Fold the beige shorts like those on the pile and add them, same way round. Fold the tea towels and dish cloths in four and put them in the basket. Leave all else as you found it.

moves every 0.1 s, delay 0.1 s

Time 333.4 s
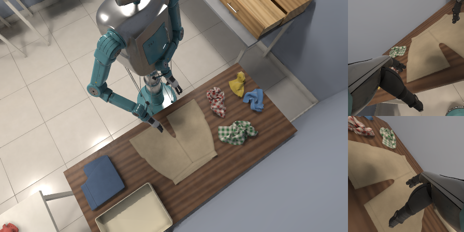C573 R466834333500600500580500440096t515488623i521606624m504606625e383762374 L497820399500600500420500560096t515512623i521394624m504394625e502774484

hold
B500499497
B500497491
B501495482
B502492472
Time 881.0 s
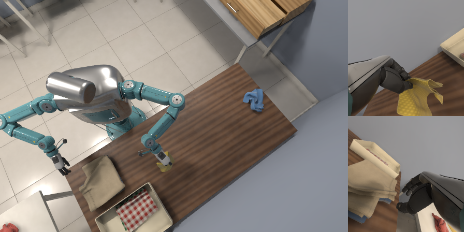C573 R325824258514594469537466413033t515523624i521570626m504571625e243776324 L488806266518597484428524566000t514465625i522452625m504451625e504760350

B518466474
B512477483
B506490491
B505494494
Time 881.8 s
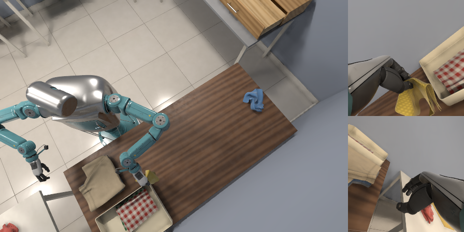C573 R290824247510594467526466410033t515523624i521570626m504571625e219776323 L452805234516597482437524574000t514465625i522452625m504451625e481760318

B539455462
B539455462
B537458465
B532463469
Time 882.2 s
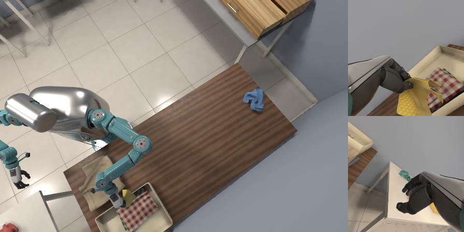C573 R262824237507594467516466407033t515523624i521570626m504571625e198776321 L422806209514597481445524580000t514465625i522452625m504451625e457760287

B525471476
B517481484
B507492493
hold
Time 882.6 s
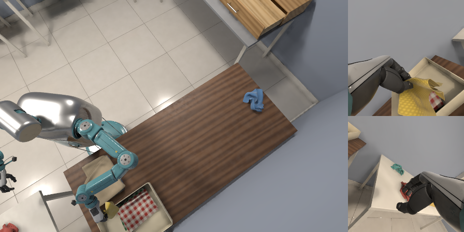C573 R239824232504594466509466406033t515523624i521570626m504571625e182776320 L397805191513597480451524584000t514465625i522452625m504451625e439760267

hold
hold
L498500499500501500500
hold
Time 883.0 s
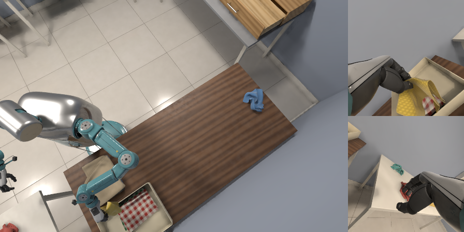C573 R241824232504594466509466406033t515523624i521570626m504571625e182776320 L398806191512597479451524584000t514465625i522452625m504451625e438760267

hold
hold
hold
hold
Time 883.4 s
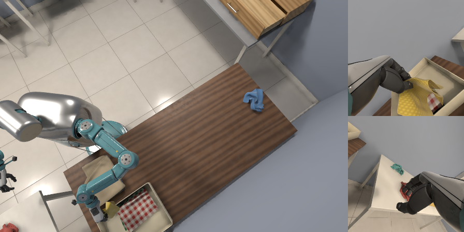C573 R240824232504594466509466406033t515523624i521570626m504571625e182776320 L398805191512597479452524584000t514465625i522452625m504451625e438760267

hold
hold
hold
hold
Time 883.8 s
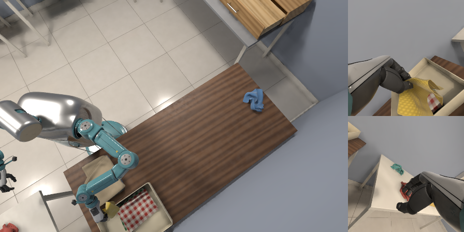C573 R240824232504594466509466406033t515523624i521570626m504571625e182776320 L398805191512597479452524584000t514465625i522452625m504451625e438760267

hold
hold
hold
hold
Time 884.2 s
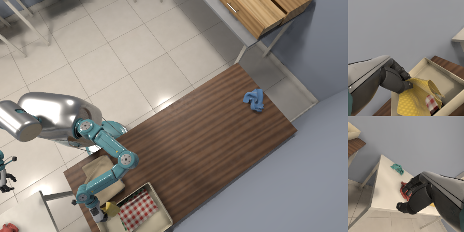C573 R240824232504594466509466406033t515523624i521570626m504571625e182776320 L398805191512597479452524584000t514465625i522452625m504451625e438760267

hold
hold
hold
hold
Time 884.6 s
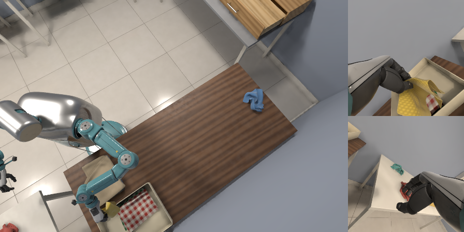C573 R240824232504594466509466406033t515523624i521570626m504571625e182776320 L398805191512597479452524584000t514465625i522452625m504451625e438760267

hold
hold
hold
hold
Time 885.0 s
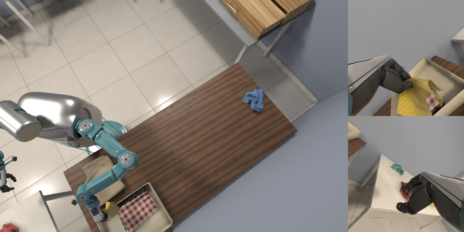C573 R240824232504594466509466406033t515523624i521570626m504571625e182776320 L398805191512597479452524584000t514464625i522452625m504451625e438760267

hold
hold
L512500501500505499500
L525501503500510499500
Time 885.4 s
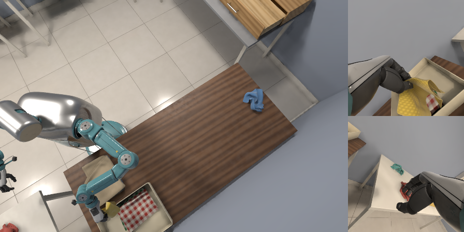C573 R240824232504594466509466406033t515523624i521570626m504571625e182776320 L398805191512597479453524585000t514464625i522452625m504451625e438760267

L536501505501515499500
L541502505501518499500
L543503505501520499500
L541504505501520498500
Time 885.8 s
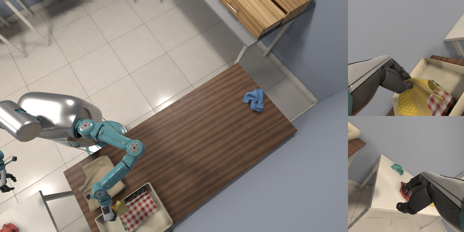C573 R240824232504594466509466406033t515523624i521570626m504571625e182776320 L413806193509597478473524593000t514464625i522452625m504451625e447763282

L538505504501520498500
L534505503501520498500
L531505501501520498500
L527506500501520498500
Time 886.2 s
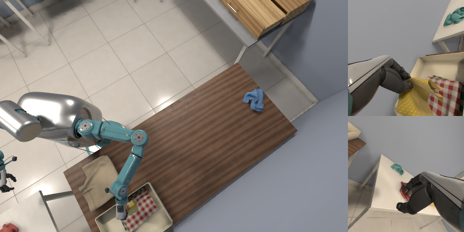C573 R240824232504594466509466406033t515523624i521570626m504571625e182776320 L428808194505597478502522597000t514464625i522452625m504451625e451767296

L523507499501520498500
L518507498500520498500
L512508497500520498500
L508509496500520498500
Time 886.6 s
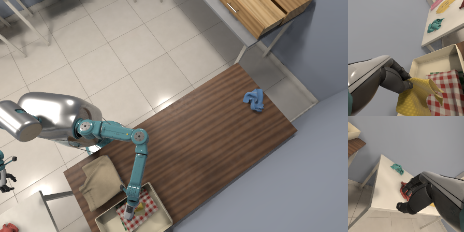C573 R240824232504594466509466406033t515523624i521570626m504571625e182776320 L437811194501597477530521593000t514464625i522452625m504452625e451767298

L507511495500520497500
L506512495499520497500
L505514495499520497500
L504516496499520497500
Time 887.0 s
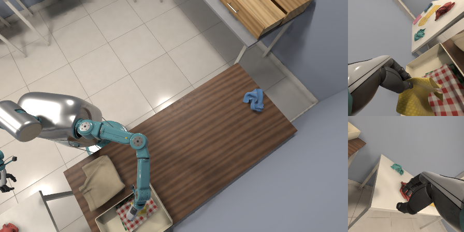C573 R240824232504594466509466406033t515523624i521570626m504571625e182776320 L440816192498597477556520580000t514464625i522451625m504452625e450767292

L503518496499520497500
L503518497499519497500
L502515498499516497500e492500477
L501511499499511498500
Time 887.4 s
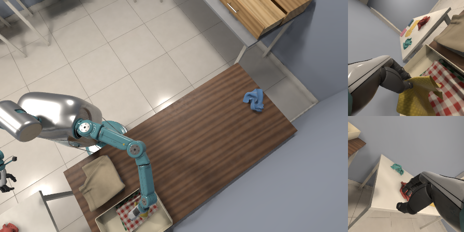C573 R240824232504594466509466406033t515523624i521570626m504571625e182776320 L441823190496597476577518562000t514464625i522451625m504452625e447767282

L501505499499506498500
L501503500500502499500
L500500500
hold
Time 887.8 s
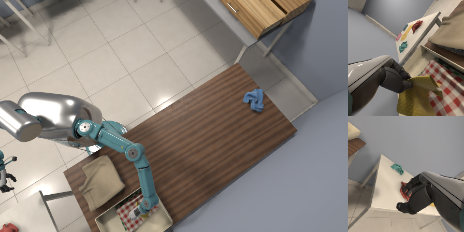C573 R240824232504594466509466406033t515523624i521570626m504571625e182776320 L442825190496597476581517555000t514464625i522451625m504452625e445767278

hold
hold
hold
hold
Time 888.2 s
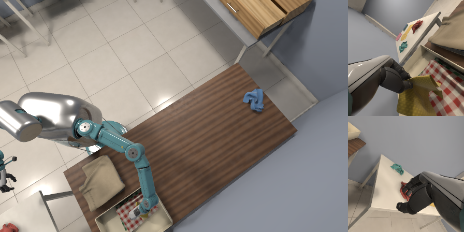C573 R240824232504594466509466406033t515523624i521570626m504571625e182776320 L442825190496597476581517555000t514464625i522451625m504452625e445767278

hold
hold
hold
hold
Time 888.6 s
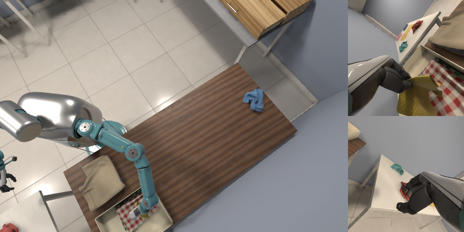C573 R240824232504594466509466406033t515523624i521570626m504571625e182776320 L442825190496597476581517556000t514464625i522451625m504452625e445767278

hold
hold
hold
hold
hold
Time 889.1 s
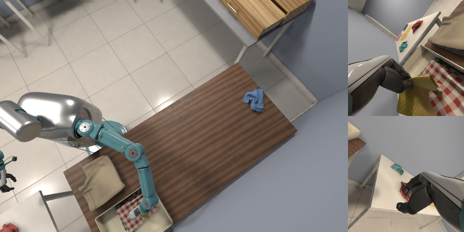C573 R240824232504594466509466406033t515523624i521570626m504571625e182776320 L442825190496597476581517556000t514464625i522451625m504452625e445767278

hold
L500501500
L498505499501501499500
L495509498502501498500
L492513497502500497500
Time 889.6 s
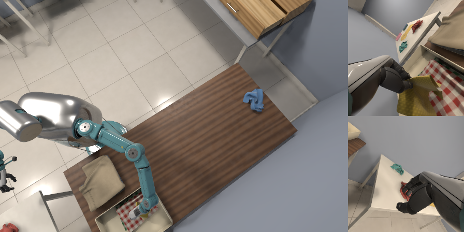C573 R240824232504594466509466406033t515523624i521570626m504571625e182776320 L441826190496597476582517555000t514464625i522451625m504452625e445767278

L490514496503500496500
L488513494503500496500
L487511492502500496500
L486508491502500497500
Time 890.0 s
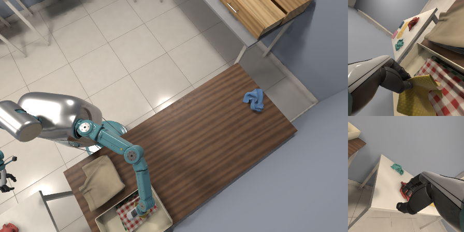C573 R240824232504594466509466406033t515523624i521570626m504571625e182776320 L438832188501598480583510555000t514464625i522451625m504452625e444768275

L484506490502500497500
L484506489502500497500
L483505488502500497500
L484506489502500496500
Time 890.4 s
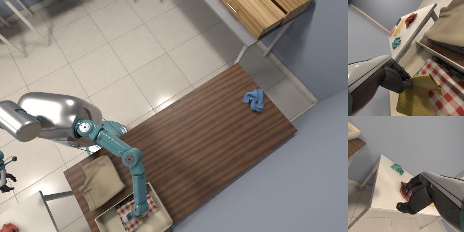C573 R240824232504594466509466406033t515523624i521570626m504571625e182776320 L431835184505598483583505556000t514464625i522451625m504452625e441768270

L484507489502500497500
L485509490502500497500
L486510491502500497500
L487512491502500497500
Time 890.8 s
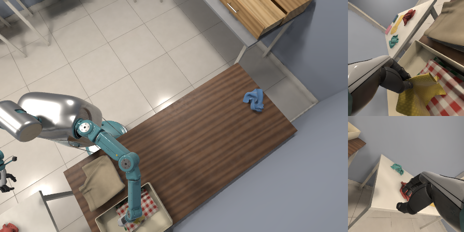C573 R240824232504594466509466406033t515523624i521570626m504571625e182776320 L425838180510599486583499556000t514464625i522452625m504452625e437768264

L487513491502500497500
L487514492502500496500e487500486
L488515493502500496500
L490515493502500497500
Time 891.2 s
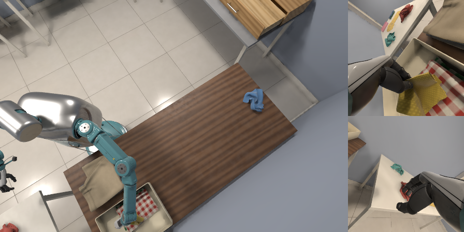C573 R240824232504594466509466406033t515523624i521570626m504571625e182776320 L420843176515598490583493556000t514464625i522452625m504452625e432769258

L491516493502500498500
L491516493502500498500
L492516494502500498500
L494514496502500498500
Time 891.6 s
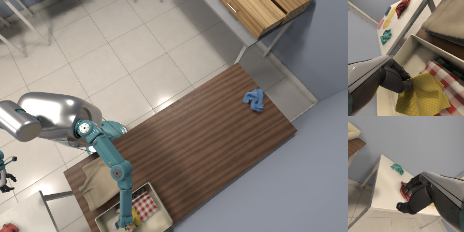C573 R240824232504594466509466406033t515523624i521570626m504571625e182776320 L416850173518598493582489556000t514464625i522452625m504452625e426773253

L496511498
L498506499
hold
hold
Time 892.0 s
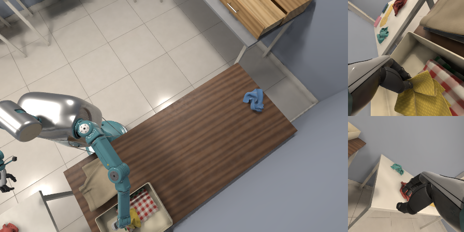C573 R240824232504594466509466406033t515523624i521570626m504571625e182776320 L414855172520598495582486555000t514464625i522452625m504452625e423776250

hold
hold
hold
L501500500501500500500
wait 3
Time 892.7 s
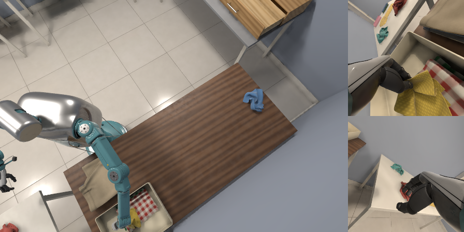C573 R240824232504594466509466406033t515523624i521570626m504571625e182776320 L414855172520598495582486555000t514464625i522452625m504452625e422776250

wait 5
L498500500501500497500
L496500499502500493500
L493500497504501490500
L492501496505501488500
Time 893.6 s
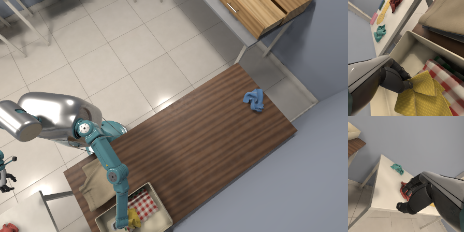C573 R240824232504594466509466406033t515523624i521570626m504571625e182776320 L413855172524597497581481555000t514464625i522452625m504452625e421775249

L493501496505501487500
L494500496504501487500
L493501497505501487500e481501490
L493501497506501487500e477505489
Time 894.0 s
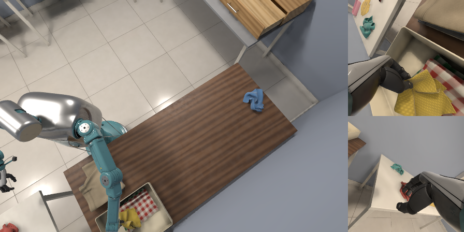C573 R240824232504594466509466406033t515523624i521570626m504571625e182776320 L411855171541591503577464552000t514464625i522452625m504452625e414772244

L494502497506501487500e474508489
L494503497506501487500e471510489
L494505498507501487500e465515491
L495505498506501488500e461520490
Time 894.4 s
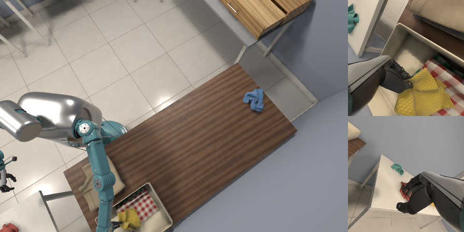C573 R240824232504594466509466406033t515523624i521570626m504571625e182776320 L409855170559580510568443546000t514464625i522452625m504452625e403776239

L495504499505500490500e462519495
L496504501504500493500e470517498
L498502501e483510499
Le494503500
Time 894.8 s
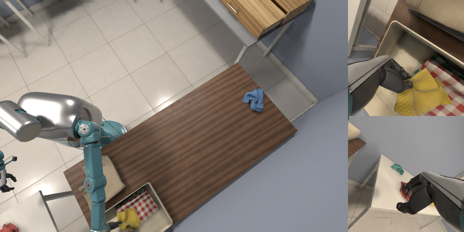C573 R240824232504594466509466406033t515523624i521570626m504571625e182776320 L408857170569571515561432541000t514464625i522451625m504452625e388783237

L500500500500500499500
hold
L500500500
hold
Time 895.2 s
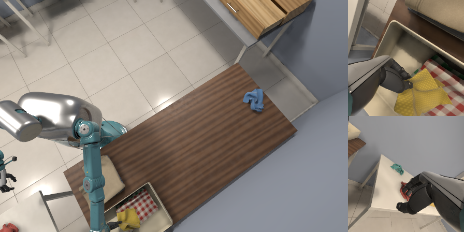C573 R240824232504594466509466406033t515523624i521570626m504571625e182776320 L408857170569571515560432541000t514464625i522451625m504452625e386785237

hold
hold
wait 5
Lt505464482i496523487m501510494
Lt503480492i498508496m500499498
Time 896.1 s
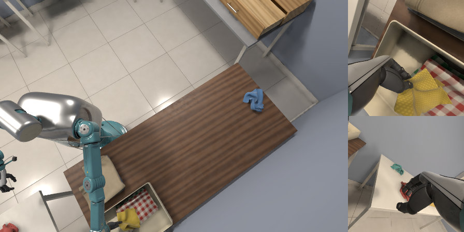C573 R240824232504594466509466406033t515523624i521570626m504571625e182776320 L408857170569571515560432541000t514464625i522451625m504452625e386784237

Lt501502498i500487501m500487500
Lt501511500i500482501m501481501
Lt501515500i500479500m501482501
Lt500512501i500488499
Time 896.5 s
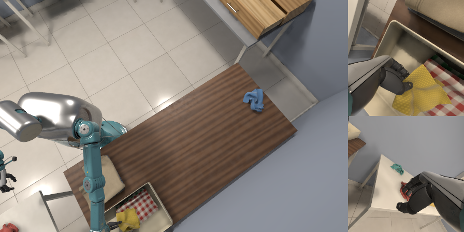C573 R240824232504594466509466406033t515523624i521570626m504571625e182776320 L408857170569570515560432541014t515467623i521438626m504438624e386784237

Lt500505500i500496499m500496500
Li500501500m500500501
hold
Li500501500
Lt500499501
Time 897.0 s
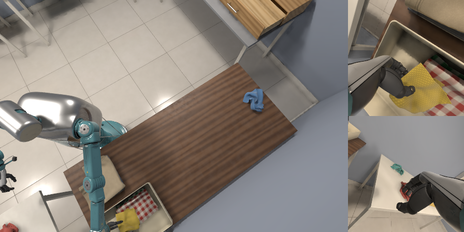C573 R240824232504594466509466406033t515523624i521570626m504571625e182776320 L408857170569570515560432541029t515475624i521432625m504432626e386784237

hold
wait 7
L495498496498500504500
L491495493495500508500
L488491493492500511500
